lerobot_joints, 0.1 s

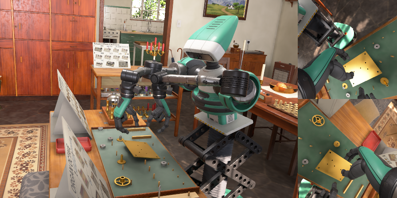R joints 113 -9 -91 42 -89 91 -125, 586 107 133, -52 3 -85, 85 -6 -52, 36, tips 15 21 124, 24 72 125, 7 72 126, -10 41 66, -21 40 59. L joints 130 40 -108 112 -69 84 63, 478 114 124, 52 -4 -85, 85 -6 52, 49, tips 15 -16 124, 24 -78 125, 6 -83 125, -10 -40 66, -21 -39 60. Torso joints 132. Base. Camera 1067 1163 595, -45 -85 -27, -89 45 8
{"right_j1.pos": 113.0, "right_j2.pos": -9.1, "right_j3.pos": -90.5, "right_j4.pos": 42.2, "right_j5.pos": -88.8, "right_j6.pos": 91.0, "right_j7.pos": -125.0, "right_grip.pos": 38, "right_thumb_x.pos": 15.1, "right_thumb_y.pos": 21.0, "right_thumb_z.pos": 124.5, "right_index_x.pos": 23.8, "right_index_y.pos": 72.2, "right_index_z.pos": 125.2, "right_middle_x.pos": 6.5, "right_middle_y.pos": 72.4, "right_middle_z.pos": 125.6, "right_ring_x.pos": -9.7, "right_ring_y.pos": 40.6, "right_ring_z.pos": 65.6, "right_little_x.pos": -21.1, "right_little_y.pos": 39.6, "right_little_z.pos": 59.1, "left_j1.pos": 129.9, "left_j2.pos": 40.5, "left_j3.pos": -107.6, "left_j4.pos": 112.0, "left_j5.pos": -69.3, "left_j6.pos": 84.4, "left_j7.pos": 63.0, "left_grip.pos": 51, "left_thumb_x.pos": 15.3, "left_thumb_y.pos": -16.4, "left_thumb_z.pos": 124.4, "left_index_x.pos": 23.7, "left_index_y.pos": -77.9, "left_index_z.pos": 125.4, "left_middle_x.pos": 6.4, "left_middle_y.pos": -83.1, "left_middle_z.pos": 125.4, "left_ring_x.pos": -9.6, "left_ring_y.pos": -40.5, "left_ring_z.pos": 66.0, "left_little_x.pos": -20.9, "left_little_y.pos": -38.9, "left_little_z.pos": 59.9, "t1.pos": 132.2, "forward.pos": 0.0, "left.pos": 0.0, "turn_left.pos": 0.0}

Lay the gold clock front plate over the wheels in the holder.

{"right_j1.pos": 110.7, "right_j2.pos": -6.1, "right_j3.pos": -91.7, "right_j4.pos": 49.1, "right_j5.pos": -89.9, "right_j6.pos": 88.6, "right_j7.pos": -121.1, "right_grip.pos": 37, "right_thumb_x.pos": 15.0, "right_thumb_y.pos": 21.1, "right_thumb_z.pos": 124.5, "right_index_x.pos": 23.9, "right_index_y.pos": 72.2, "right_index_z.pos": 125.2, "right_middle_x.pos": 6.5, "right_middle_y.pos": 72.4, "right_middle_z.pos": 125.6, "right_ring_x.pos": -9.7, "right_ring_y.pos": 40.6, "right_ring_z.pos": 65.6, "right_little_x.pos": -21.7, "right_little_y.pos": 39.6, "right_little_z.pos": 58.6, "left_j1.pos": 127.2, "left_j2.pos": 40.4, "left_j3.pos": -109.9, "left_j4.pos": 112.9, "left_j5.pos": -72.7, "left_j6.pos": 81.0, "left_j7.pos": 63.5, "left_grip.pos": 42, "left_thumb_x.pos": 15.3, "left_thumb_y.pos": -19.1, "left_thumb_z.pos": 124.4, "left_index_x.pos": 23.7, "left_index_y.pos": -74.0, "left_index_z.pos": 125.4, "left_middle_x.pos": 6.4, "left_middle_y.pos": -75.0, "left_middle_z.pos": 125.4, "left_ring_x.pos": -9.7, "left_ring_y.pos": -40.4, "left_ring_z.pos": 66.0, "left_little_x.pos": -20.6, "left_little_y.pos": -38.9, "left_little_z.pos": 60.0, "t1.pos": 132.2, "forward.pos": 0.0, "left.pos": 0.0, "turn_left.pos": 0.0}
